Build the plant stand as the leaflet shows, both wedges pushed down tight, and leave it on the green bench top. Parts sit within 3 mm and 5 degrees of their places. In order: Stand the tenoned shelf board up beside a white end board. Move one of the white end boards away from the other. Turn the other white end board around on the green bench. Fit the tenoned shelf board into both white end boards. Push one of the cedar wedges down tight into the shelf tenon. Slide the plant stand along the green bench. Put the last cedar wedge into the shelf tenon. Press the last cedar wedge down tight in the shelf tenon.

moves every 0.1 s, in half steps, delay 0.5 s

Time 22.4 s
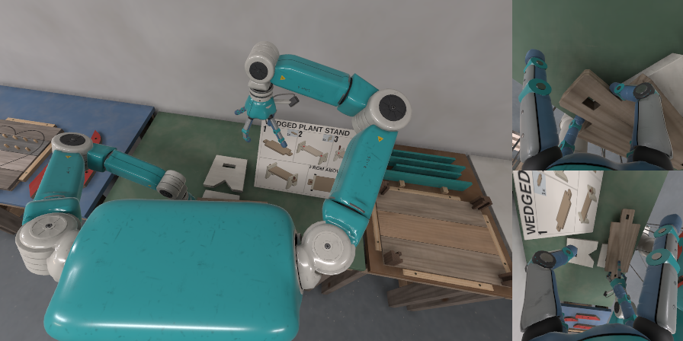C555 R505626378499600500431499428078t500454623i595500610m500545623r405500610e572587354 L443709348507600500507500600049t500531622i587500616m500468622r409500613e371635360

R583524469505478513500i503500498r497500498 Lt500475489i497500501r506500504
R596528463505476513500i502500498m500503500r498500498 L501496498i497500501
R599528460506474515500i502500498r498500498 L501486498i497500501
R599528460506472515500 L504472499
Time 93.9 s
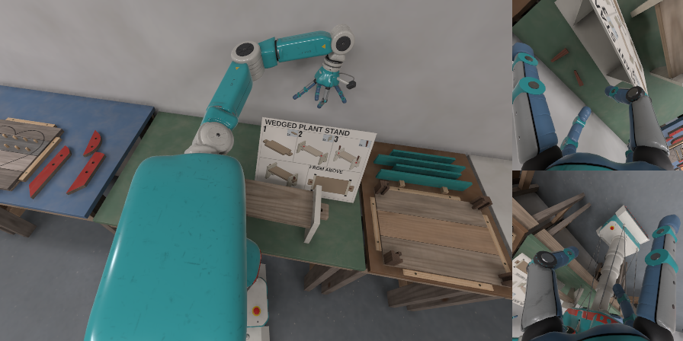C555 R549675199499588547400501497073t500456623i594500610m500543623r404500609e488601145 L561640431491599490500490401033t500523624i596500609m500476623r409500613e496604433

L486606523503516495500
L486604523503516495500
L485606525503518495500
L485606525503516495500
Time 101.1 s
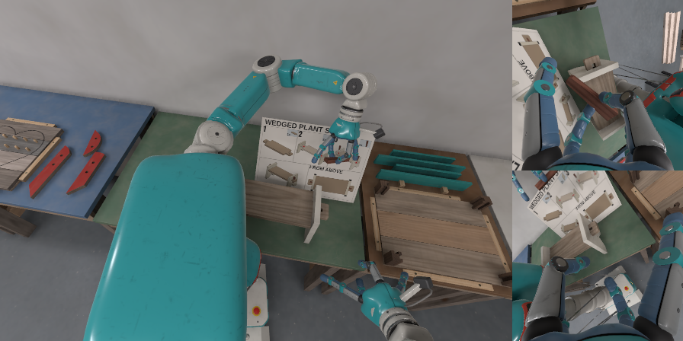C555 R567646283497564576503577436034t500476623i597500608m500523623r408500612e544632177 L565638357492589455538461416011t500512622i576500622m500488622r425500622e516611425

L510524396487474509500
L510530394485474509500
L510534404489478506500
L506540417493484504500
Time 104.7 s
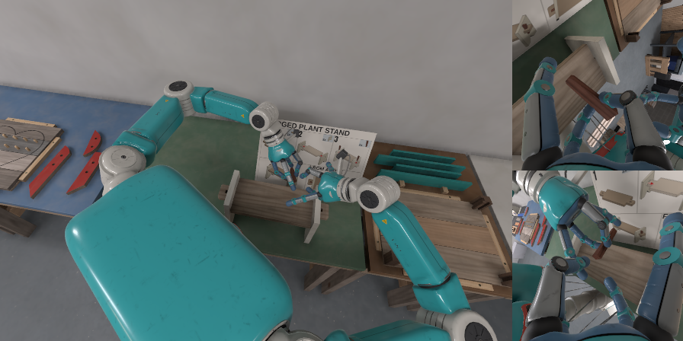C555 R538646350441564549549577459034t500476623i597500608m500523623r408500612e600632262 L529657363549577459587454520011t500512622i576500622m500488622r425500622e434624409

Lt500480486m500531475 B494547565
B495550557
B495552551
B495554545
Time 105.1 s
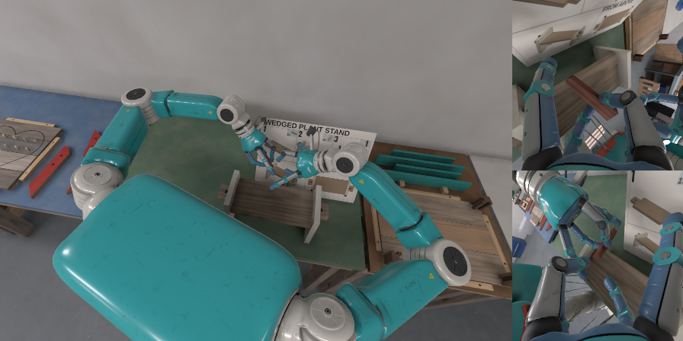C555 R524646363433564536557577470034t500476623i597500608m500523623r408500612e603632286 L513657374557576470581454537011t500512622i576500622m500488622r425500622e413624400

B495557531
R503496496 B494558531
B495560526
B494561524
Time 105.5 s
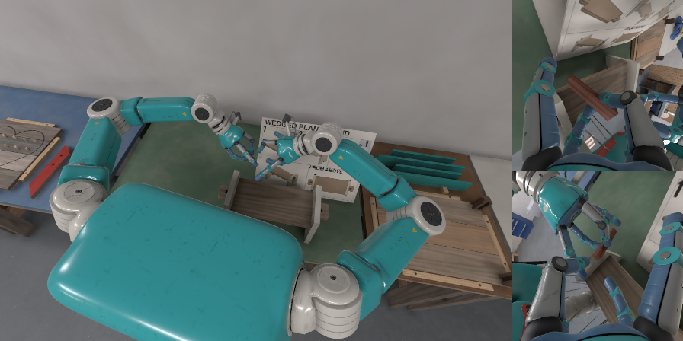C555 R508646372427564522562577482034t500476623i597500608m500523623r408500612e602632312 L495657380562577482572454553011t500512622i576500622m500488621r425500622e393624387

B495562514
B496562511
L503496497
hold
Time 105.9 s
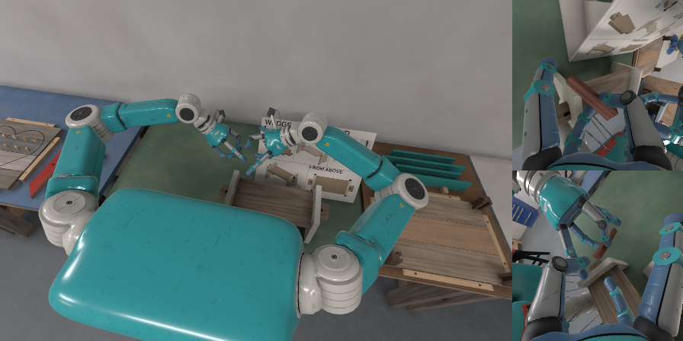C555 R501646376425564515563576487034t500476623i597500608m500523623r408500612e598632328 L487657383563576487567454559011t500512622i576500622m500488621r425500622e382624378

hold
hold
hold
R499498498
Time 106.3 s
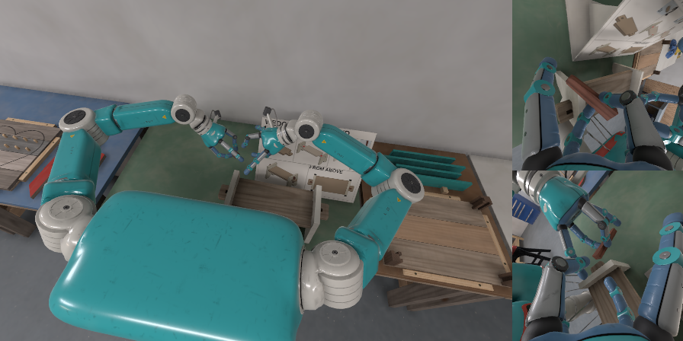C555 R497646377424564512564577490034t500476623i597500608m500523623r408500612e596632334 L483657383564577490564454562011t500512622i576500622m500488621r425500622e378624373

hold
hold
hold
R484512502 B500500500
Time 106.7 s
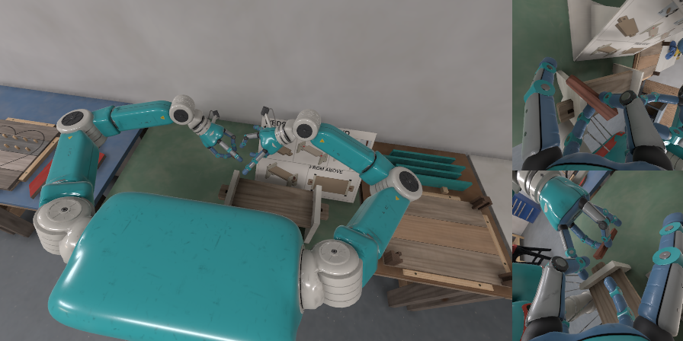C555 R497646376424564512564577490034t500476623i597500608m500523623r408500612e596632333 L483657383564577490564455562011t500512622i576500622m500488621r425500622e378624373

R468526506501500502500
R464530506
R471528509501504502500 L503498497
R474524506
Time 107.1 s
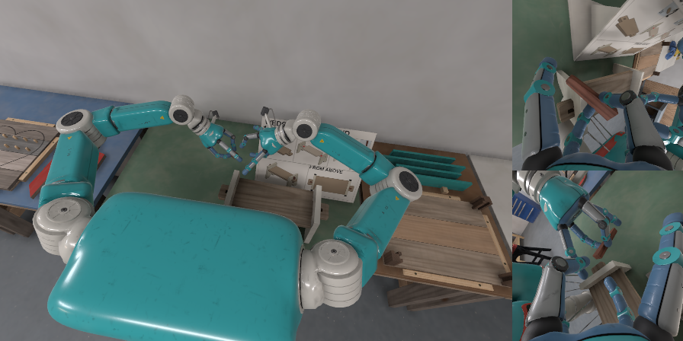C555 R497646376424564511564577490034t500476623i597500608m500523623r408500612e596632333 L483657383564577491564455562011t500512622i576500622m500488621r425500622e378624372

R479518502 L504496499
R484508498
L498496496
L497498499
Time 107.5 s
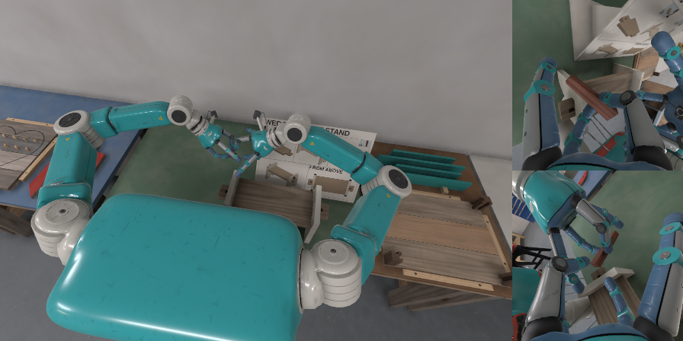C555 R490652378424564511563577491034t500476623i597500608m500523623r408500612e593635336 L482657383564576491564454562011t500512622i576500622m500488621r425500622e378624372

Rt500504500m500496500
hold
R499496498t500504500m500495500
R497496499500498500500t500504500m500495500 L498498496
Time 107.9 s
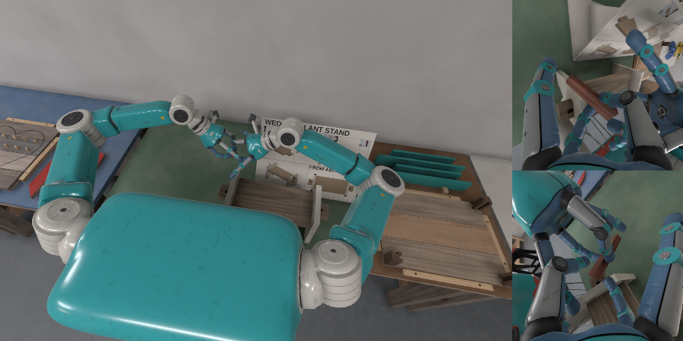C555 R487655379424563513562577490034t500476623i597500608m500523623r408500612e590638338 L483657383564577491564454562011t500512622i576500622m500488621r425500622e379624372

R497498499t500504500m500495500
Rt500504500m500495500
Rt500504500m500495500 L499496498
Rt500504500m500495500
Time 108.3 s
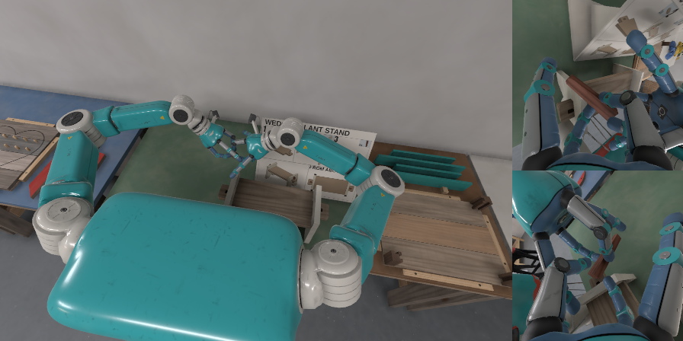C555 R487655379424563513562578490027t500479623i597500608m500520623r408500612e590638338 L483657383564576490564454562011t500512622i576500622m500488621r425500622e379624373

Rt500504500m500495500
Rt500505500m500495500
Rt500505500m500494500
Rt500504498i499500501m500493496
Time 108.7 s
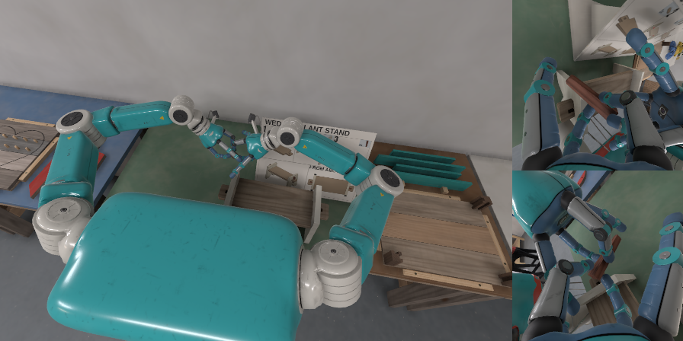C555 R487655379423563512562577490018t500484623i597500608m500515623r408500612e589638338 L483657383564576490564455562011t500512622i576500622m500488621r425500622e378625372

Rt500512492i497500503m500480486r498500498
Rt500521484i495500504m500469474r501500500
Rt500524482i495500504m500468472r503500502 Lt500484491m500525483
Ri495500504r504500503 Lt500494497m500509495
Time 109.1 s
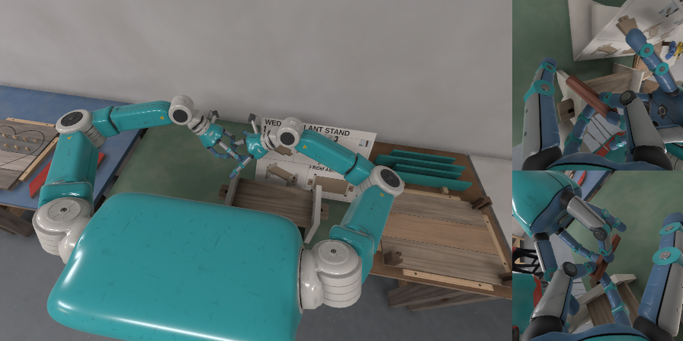C555 R487655379423563512562578490009t500488623i597500608m500511624r408500612e589638338 L483657383564577490564455562011t500512622i576500622m500488621r425500622e378624372

Ri495500504 Lt500501500m500499500
Rt500522484i495500504m500468473r501500501 Lt500502499m500498500
Ri494500504 Lt500503500m500497500
Ri494500504 Lt500503500m500496500
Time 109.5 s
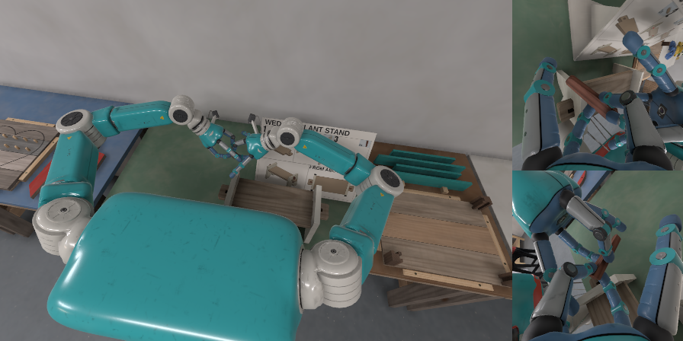C555 R487655379423563512562578490005t500490622i592500612m500509622r411500615e589638338 L483657383564576490564454562011t500512622i576500622m500488622r425500622e378624372

Ri494500504 Lt500508501i510500495m500492501r490500495
Ri494500503 Li515500491r485500491
Li514500491r485500490
Li511500492m500497500r488500491
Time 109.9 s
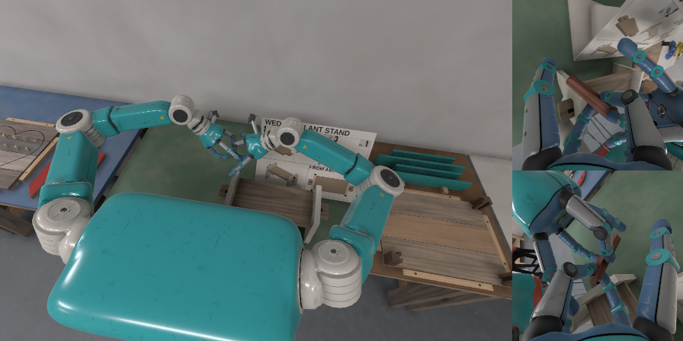C555 R487655379423563512562577490005t500490622i587500616m500509622r415500618e589638338 L483657383564577490564455562016t500515622i576500622m500485622r425500622e378624372

Ri496500502r501500500 L497494499t500501500i508500494m500498500r492500494
L487482501
L475466502i503500497r497500498
Ri498500501r504500502 L462452503
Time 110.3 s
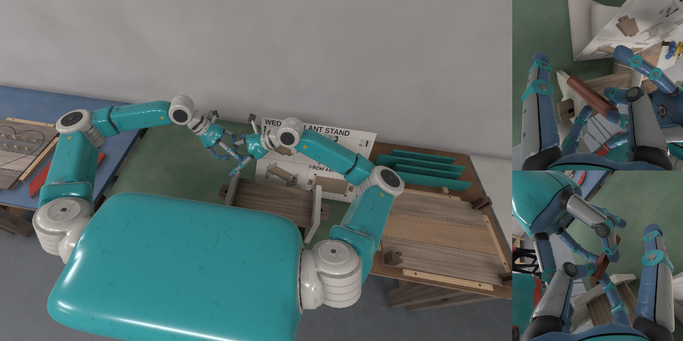C555 R487655379423563512562577490005t500490622i580500620m500509622r415500617e589638338 L483657383564577490564455562031t500522623i588500615m500478623r413500615e378624372

R503492497499502498500r505500503 L456444503r499500499
R516472491491506499500 L458448504
R531450487483512501500r504500502 L467458503i502500498
R544432482474516500500 L483474501i502500498r498500498
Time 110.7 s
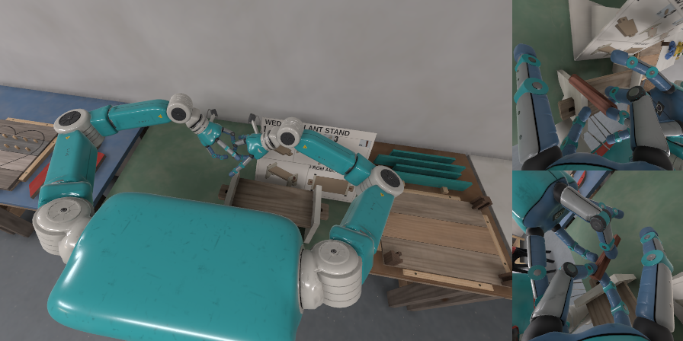C555 R487655379423563512562578490005t500490622i576500622m500509622r416500618e589638338 L480653383564576490564454562033t500523623i595500609m500476623r405500609e376623372

R552422479470520499500
R558424478470522499500 Li502500498
R558436478468520500500r502500501 Li502500498
R556450477468520500500 Li504500496
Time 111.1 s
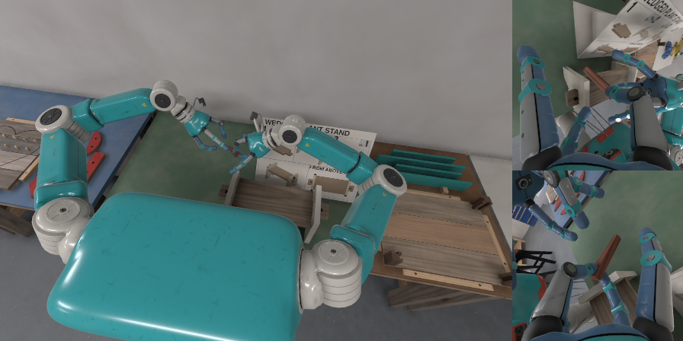C555 R490650378424564512562576482005t500490622i576500622m500509622r421500621e592634337 L472643384564576491564454562034t500523623i593500611m500476623r405500610e370618369

R556464479468522500500 L499498498
R556480479468522500500
R556490479468520500500
R556496477468520500500
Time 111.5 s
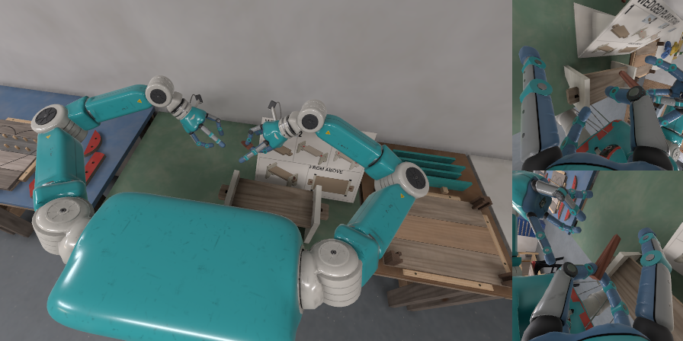C555 R502635374425566508557569456005t500490622i575500622m500509622r423500621e599624332 L471642385564577490564454562034t500523623i592500613m500476623r405500610e369617369

R556496479470520499500
R558498478470522500500
R556498479468522500500
R556498479468520500500
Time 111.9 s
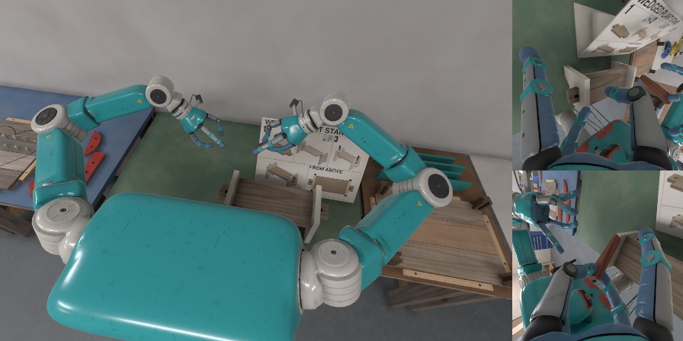C555 R515630369426567504547556432005t500490622i575500622m500509622r424500622e606620323 L471642385564577490564454562034t500523623i592500612m500476623r405500610e369617369

R556496479468520502500
R556498479468520500500
R556498477468520500500
R556498479468522500500
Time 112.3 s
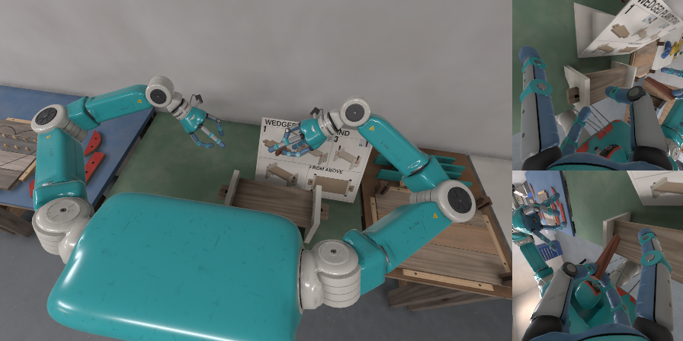C555 R526630365426567500537540416005t500490622i575500622m500509622r424500622e611618316 L471642385564577490564454562034t500523623i592500612m500476623r405500610e369617369

R556500479470522500500
R556510479470520500500
R556520479468520500500
R558536478466520501500
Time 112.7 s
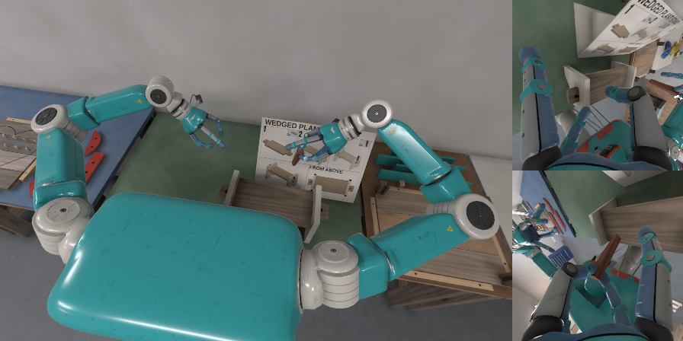C555 R538630361425566495522518404005t500490622i575500622m500509622r424500622e615616306 L471642385564577490564455562034t500523623i592500612m500476623r405500610e369617369

R556548479468520500500
R556564479470520500500
R554574480470520500500
R547580483472518501500
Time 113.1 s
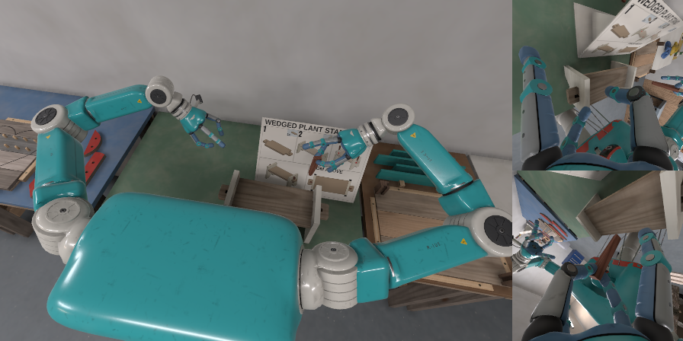C555 R551632357424564492506495400005t500490622i575500622m500509622r424500622e618613296 L471642385564577490564454562034t500523623i592500612m500476623r405500610e369617369

R536580487476516499500
R513568495485510500500
R497554499491504499500
R492532501
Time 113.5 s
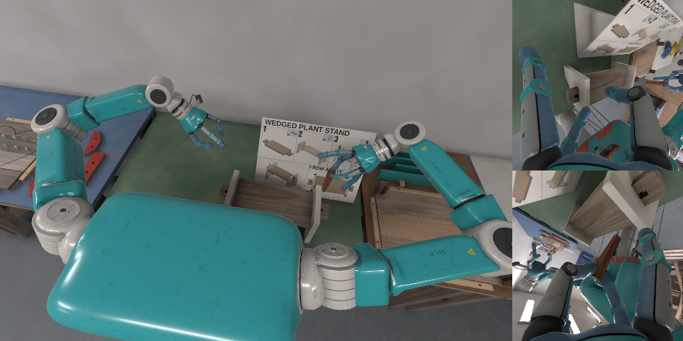C555 R563644352422561489491472405005t500490622i575500622m500509622r424500622e620612288 L471642385564577490564454562034t500523623i592500612m500476623r405500610e369617369

R496512500
R497502499500500500500
hold
hold
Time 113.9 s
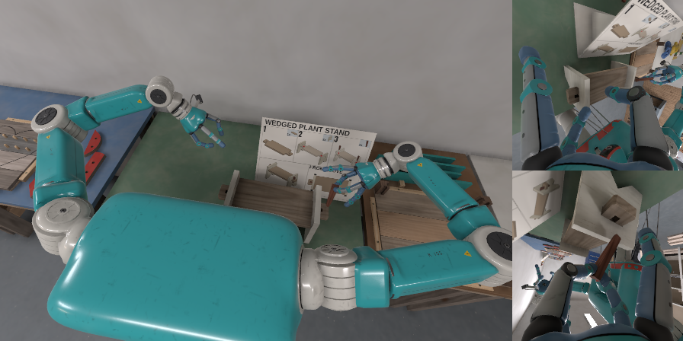C555 R569661350420559487483457411005t500490622i575500622m500509622r424500622e620616285 L471642385564577490564455562034t500523623i592500612m500476623r405500610e369617369

hold
hold
R498510494500506506500
R495524493501510508500
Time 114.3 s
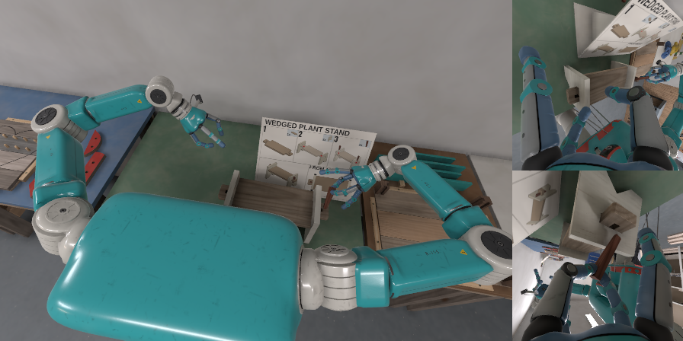C555 R568664351421559486482456412005t500490622i575500622m500509622r424500622e620619287 L471642385564577490564454562034t500523623i592500612m500476623r405500610e369617369

R497524497500508506500
R496518502502502504500
R498510505504500500500
R500504504508500499500
R500498500510500498500
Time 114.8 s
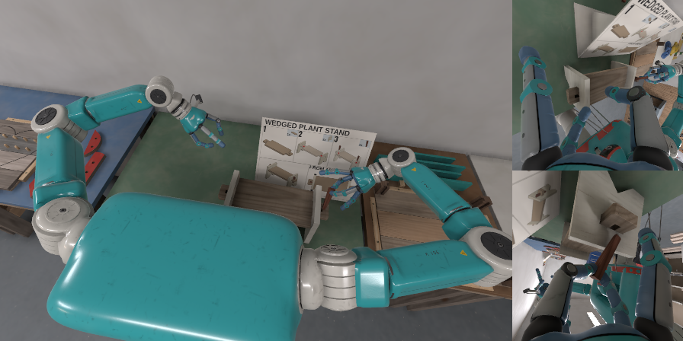C555 R567667350418557490480456412005t500490622i575500622m500509622r424500622e620619285 L471642385564577490564454562034t500523623i592500612m500476623r405500610e369617369

R500498496512500497500
R500496494517500495500
R498496490522500495500
R496494484528500495500
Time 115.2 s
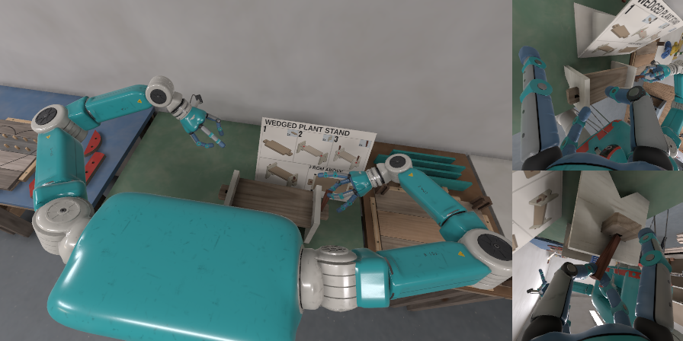C555 R567670351417556492480458411005t500490622i575500622m500509622r424500622e620621285 L471642385564577490564455562034t500523623i592500612m500476623r405500610e369617369

R494492481532500493500
R494494479534500493500
R495498476532500493500
R495508476524500496500
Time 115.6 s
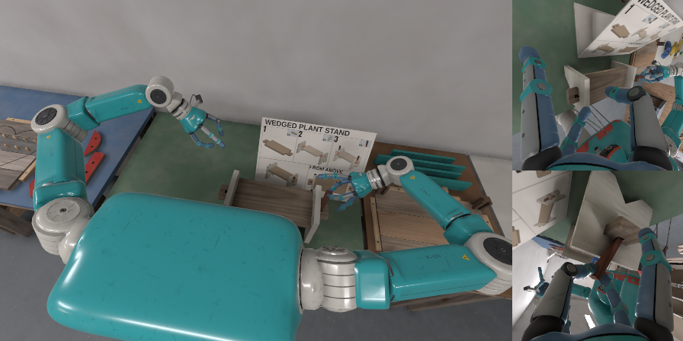C555 R567670350419558498479468408005t500490622i575500622m500509622r424500622e621619283 L471642385564577490564455562034t500523623i592500612m500476623r405500610e369617369

R494516479514500498500
R497514488
hold
R499498498
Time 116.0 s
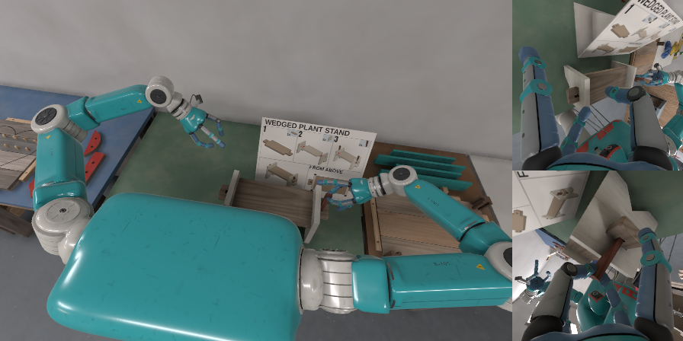C555 R566669346422562513479494403005t500490622i575500622m500508622r424500622e620607273 L471642384564577490564454562034t500523623i592500612m500476623r405500610e369617369

hold
R499500498
R497514499500498504500
R496528500499496507500
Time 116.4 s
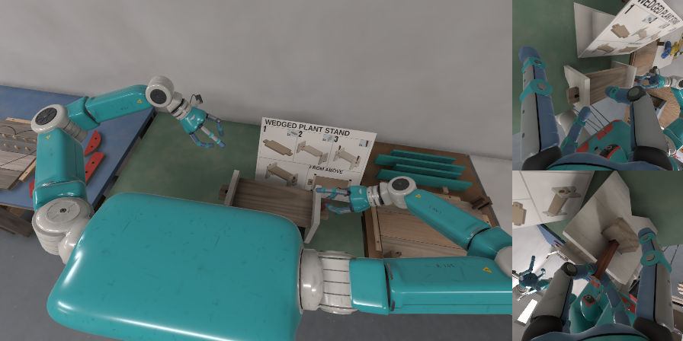C555 R565672344423561517479500402005t500490622i575500622m500509622r424500622e619605271 L471642385564577490564455562034t500523623i592500612m500476623r405500610e369617369

R494536500497496508500
R494536500497496508500
R496526500
R499518498501498502500e501518508
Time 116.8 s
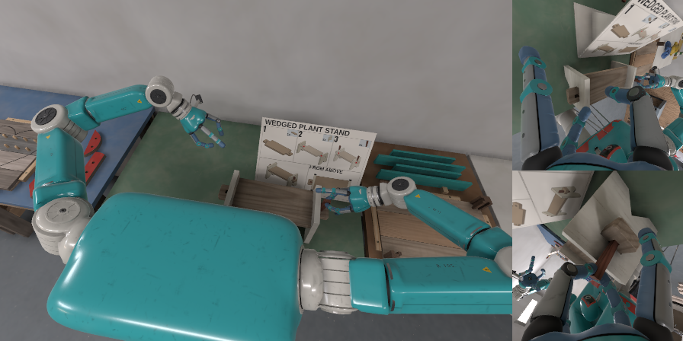C555 R565672344423561517479500402005t500490622i575500622m500509622r424500622e619605271 L471642385564577490564454562034t500523623i592500612m500476623r405500610e369617369

R499514498e500508506
R499514498
hold
hold
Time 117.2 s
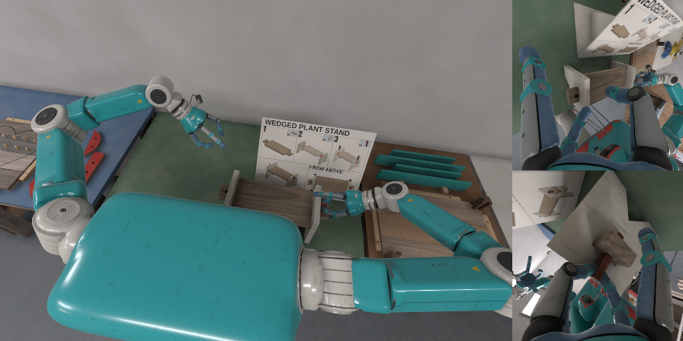C555 R564680344419557513482497402005t500490622i575500622m500509622r424500622e621614273 L471642385564577490564455562034t500523623i592500612m500476623r405500610e369617369

hold
hold
R499500498
R499496498
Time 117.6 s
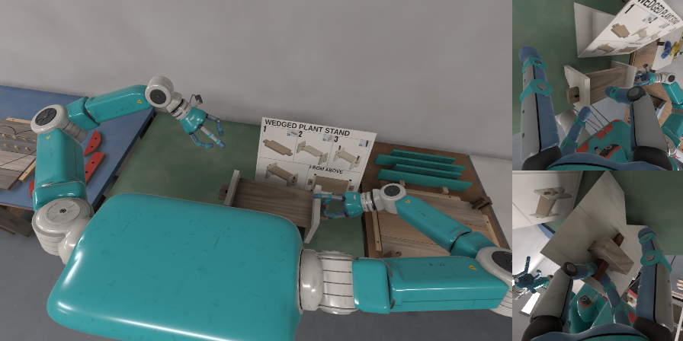C555 R564683344418556513482498402005t500490622i575500622m500509622r424500622e621617275 L471642384564577490564454562034t500523623i592500612m500476623r405500610e369617369

R499494498
R499492498
hold
hold
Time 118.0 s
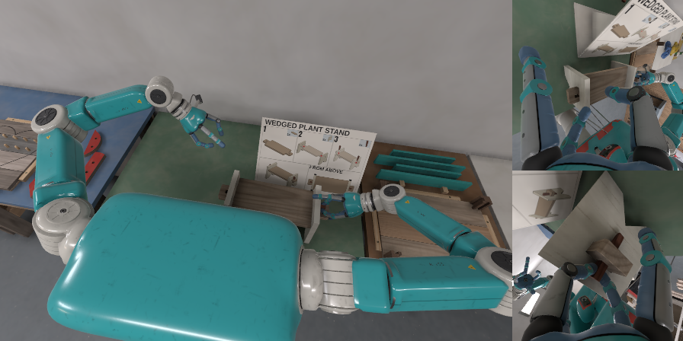C555 R564683344418556513482497402005t500490622i575500622m500509622r424500622e621617275 L471642384564577490564454562034t500523623i592500612m500476623r405500610e369618369

hold
R500492500
R500490500
hold
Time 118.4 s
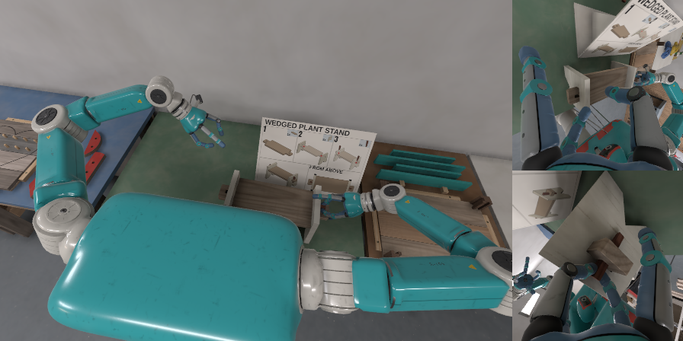C555 R564683344419556513482497402005t500490622i575500622m500509622r424500622e621616274 L471642385564577490564455562034t500523623i592500612m500476623r405500610e369618369

hold
R501494497
hold
hold
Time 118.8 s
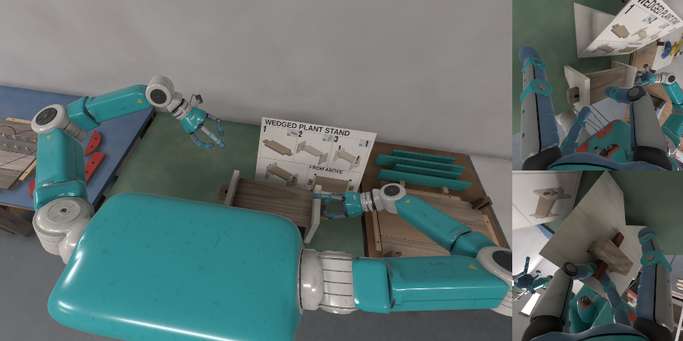C555 R564682344419556513482497402005t500490622i575500622m500509622r424500622e621616274 L471642385564577490564455562034t500523623i592500612m500476623r405500610e369617369

hold
L522506485505508502500t500492500m500508500r499500499
L548514470511518506500t500496499m500503499
L569522457516524508500t500490496i502500498m500515494r501500500
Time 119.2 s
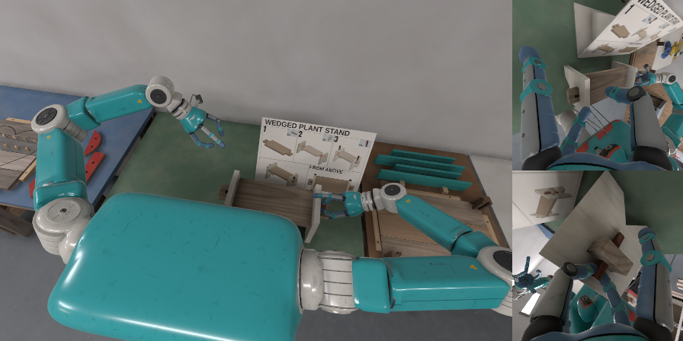C555 R564681344419556513482497402005t500490622i575500622m500509622r424500622e621616274 L471642385564577490564455562034t500523623i592500612m500476623r405500610e369617369

L575526452516526508500t500496500i504500496m500504500r499500499
L576526449516528508500t500498502r498500498
L577526451519528510500t500500502m500499503
L579526450519528510500t500498501m500502501
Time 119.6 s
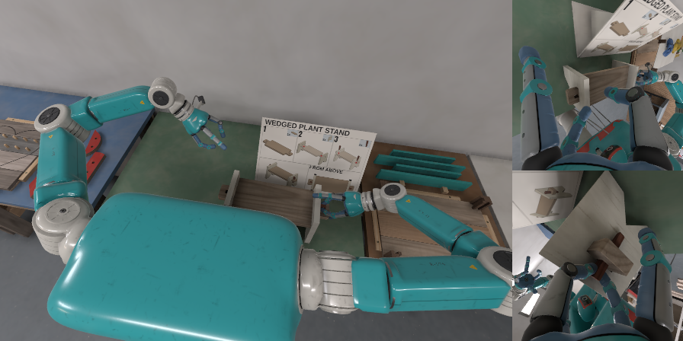C555 R564681344419557513482497402005t500490622i575500622m500509622r424500622e621616274 L474644383562578490567454558027t500520623i592500612m500479623r405500610e371618370

L579524450518528508500t500491496i503500497m500513494r498500498
L577524451518528508500t500498500i504500496m500502500r497500497
L577526451519528510500t500494497i503500497m500509496r498500498
L578526449519526510500t500503502i504500496m500495503r496500497
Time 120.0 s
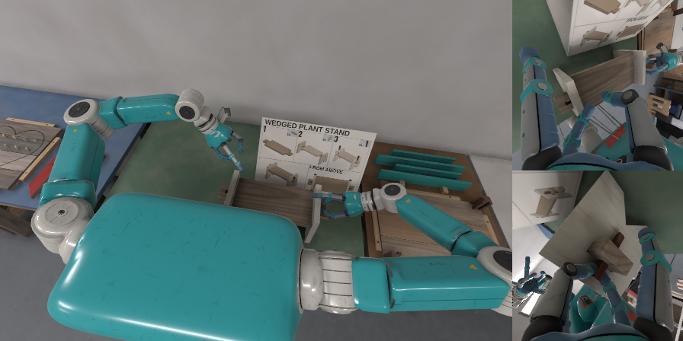C555 R564681344419557513482497402005t500490622i575500622m500509622r424500622e621616274 L490650373555583488580453537017t500515623i592500612m500485622r407500611e387618375

L578528449518526508500i503500497m500496502
L576532454516524507500
L568538461513520505500
L560542471510514504500
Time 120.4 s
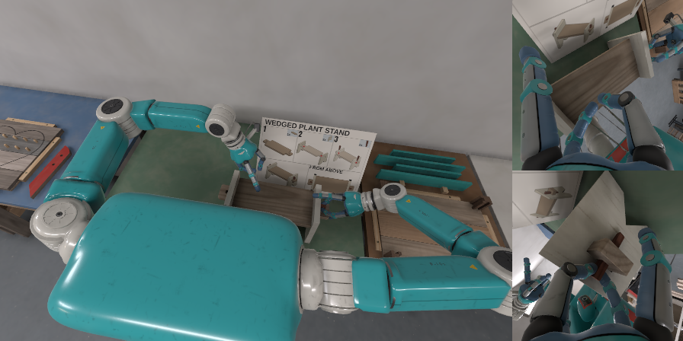C555 R564681344419557513482497402005t500490622i575500622m500509622r424500622e621616274 L507656362546588489588455513006t500510622i592500612m500491621r407500612e408616377

L550546480505506502500
L544550486502502499500
L537550489
L526538494
